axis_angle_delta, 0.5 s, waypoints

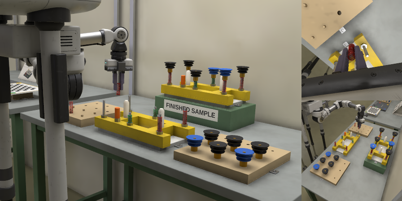R 664 221 125, 0 1 -100, 92 -40 0, 16. Base. Camera -397 -976 407, 71 67 -21, 69 -72 2

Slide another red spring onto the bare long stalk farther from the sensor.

position: 1.8 -5.1 0.8; rotation: -0.42 -0.54 -0.73 0.6; gripper: 0.0
base: 0.0 0.0 0.0
